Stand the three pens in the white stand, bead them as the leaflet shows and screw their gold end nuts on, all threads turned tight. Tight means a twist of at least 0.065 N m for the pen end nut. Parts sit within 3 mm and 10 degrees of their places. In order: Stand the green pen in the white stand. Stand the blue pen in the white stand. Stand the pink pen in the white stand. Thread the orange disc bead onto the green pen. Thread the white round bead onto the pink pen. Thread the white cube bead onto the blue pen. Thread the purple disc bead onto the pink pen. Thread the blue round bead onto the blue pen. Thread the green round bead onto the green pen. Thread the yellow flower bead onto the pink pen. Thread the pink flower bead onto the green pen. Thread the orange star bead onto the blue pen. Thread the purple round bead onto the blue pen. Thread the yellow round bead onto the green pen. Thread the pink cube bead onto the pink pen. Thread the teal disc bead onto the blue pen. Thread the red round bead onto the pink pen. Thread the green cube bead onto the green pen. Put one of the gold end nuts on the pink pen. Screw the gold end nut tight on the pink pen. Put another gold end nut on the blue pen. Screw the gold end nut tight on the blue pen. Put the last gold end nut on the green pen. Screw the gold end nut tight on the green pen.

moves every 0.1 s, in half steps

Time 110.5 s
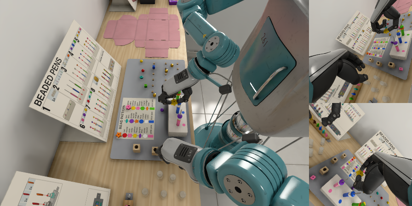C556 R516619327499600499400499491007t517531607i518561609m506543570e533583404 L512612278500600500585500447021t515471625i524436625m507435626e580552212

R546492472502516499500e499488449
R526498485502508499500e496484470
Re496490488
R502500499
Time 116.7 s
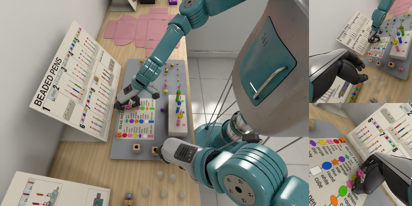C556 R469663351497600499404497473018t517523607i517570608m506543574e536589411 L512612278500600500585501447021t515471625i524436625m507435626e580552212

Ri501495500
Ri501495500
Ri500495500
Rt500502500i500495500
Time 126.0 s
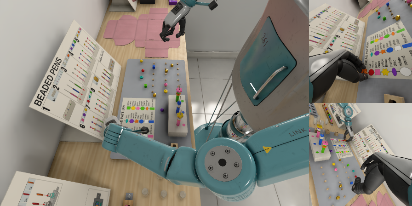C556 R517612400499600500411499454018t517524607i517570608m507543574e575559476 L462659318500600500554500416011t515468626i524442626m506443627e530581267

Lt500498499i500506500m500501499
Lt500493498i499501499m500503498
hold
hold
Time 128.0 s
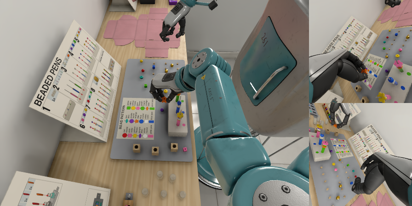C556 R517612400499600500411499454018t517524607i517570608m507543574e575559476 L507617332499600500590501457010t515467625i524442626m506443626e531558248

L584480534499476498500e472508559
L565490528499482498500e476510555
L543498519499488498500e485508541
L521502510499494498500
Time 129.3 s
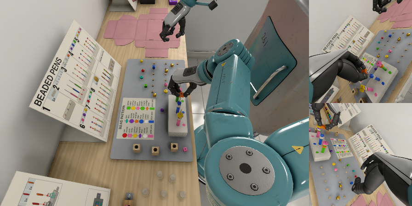C556 R517612400499600500411499454018t517524607i517570608m507543574e575559476 L522619338500600499594500466010t515467625i524442625m506443626e527562259

L500522500
L500528500
L500536500
L500534500
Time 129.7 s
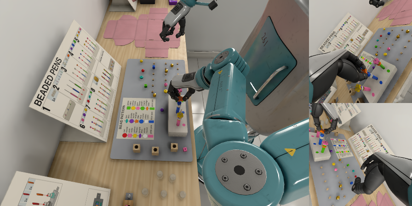C556 R517612400499600500411499454018t517524607i517570608m507543574e575559476 L522625338500600499594500466010t515467625i524442626m506443626e528566259

L500526500t500496499m500502500e501512502
L500514500t500499500i500501500m500501500e498500501
Lt500501500i500499500m500499500
Lt500501500i500498500
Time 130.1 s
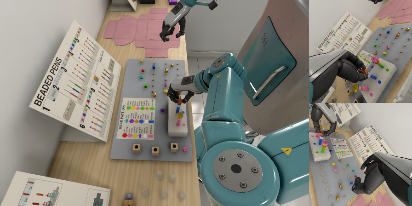C556 R517612400499600500411499454018t517524607i517570608m507543574e575559476 L522628338500600500594500466012t515468625i524441626m506442626e528567259

Lt500502500i500498500m500498500
Lt500503500i500497500m500497500
Lt500505500i500494500m500493500
Lt500507499i500491500m500490499
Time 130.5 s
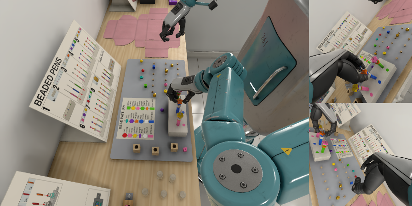C556 R517612400499600500411499454018t517524607i517570608m507543574e575559476 L522628338500600500594500466018t515471625i524438626m506438626e528567259

Li500493500
Lt500503499
hold
hold
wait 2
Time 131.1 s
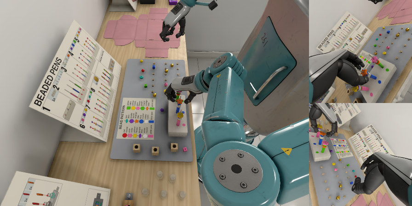C556 R517612400499600500411499454018t517524607i517570608m507543574e575559476 L522628338500600500594500466031t515476624i524431626m506430625e528567259

R498508492500496500500t500501500i500499500 L500488500
R495518480500490500500t500502499i500498499m500500499 L500472500
R489534461500482500500t500501500i500499500m500501500 L496446497
R485548443500474500500t500501500i500499500m500500499 L492426493500504500500
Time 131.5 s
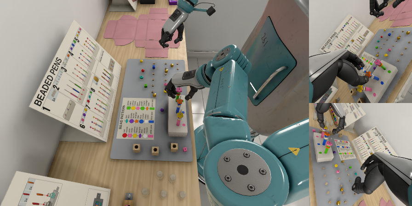C556 R515617394499600500416499445016t517525606i517568608m507544574e571561474 L521620338500600500594500466031t515476624i524431626m506430625e528564258

R482558428500470500500t500501500i500499500m500500498e436530461 L478418475500508500500
R480562420500466500500t501500500m500500501e433536451 L466424454500512500500
R481562413500464500500t500501500i500498500m499500500e434538444 L462442429502514499500
R484560410500464500500t500501500i500499500m500500502 L461462410500514500500
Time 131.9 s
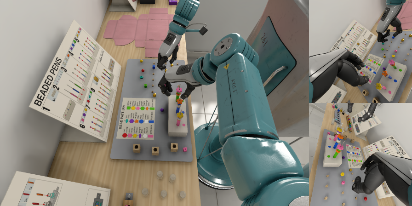C556 R511630377500600500433500426015t517526606i517567608m506543573e556569464 L514606326500600500591500458031t515476624i524431626m506430625e533553245

R485558411500464500500i500499500m500500499 L466484396500514500500
R485560413498464501500i500501500m500500501 L473502393500514500500
R485560413498464501500 L483514390500514500500e602496413
R485562416498464501500 L493520392500512500500
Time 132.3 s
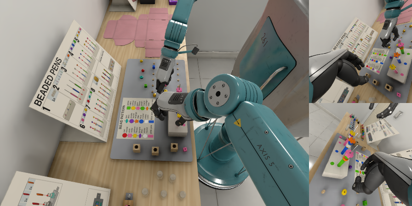C556 R508643358500600500455500411014t517527606i517567608m506543574e544576448 L509607303499600500586501448031t515476624i524431626m506430625e553551224

R486560424500468500500 L503522400
R488556437501472502500 L511526411499502498500
R492542457499480503500i500499500 L513522437
R495528476498488501500e488506468 L511512463
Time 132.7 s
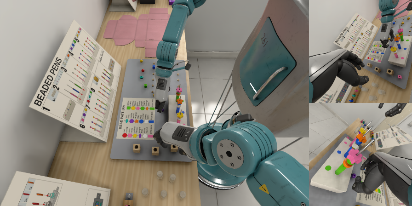C556 R506653347500600500472500404014t517527606i517567608m506543574e538581433 L511611287500600500585500447031t515476624i524431626m506430625e571552214

R497514490498494501500 L505506484
hold
hold
R500498500
hold
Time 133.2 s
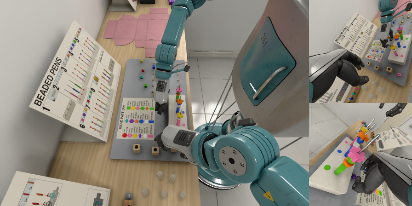C556 R506655346499600500474499404014t517527606i517567608m506543574e537581432 L512612286500600500585500447031t515476624i524431626m506430625e573552213

R500504500
R498514501
R500526500502500499500
R500534500
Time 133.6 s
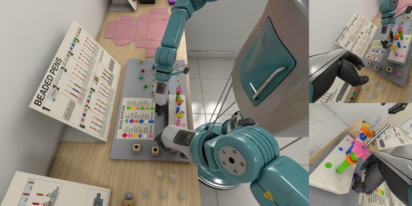C556 R506657346500600500474500404014t517527606i517567608m506543574e537582431 L512612286500600500585500447031t515476624i524431626m506430625e573552213

R500534500
R498528501
R500516500
R500506500
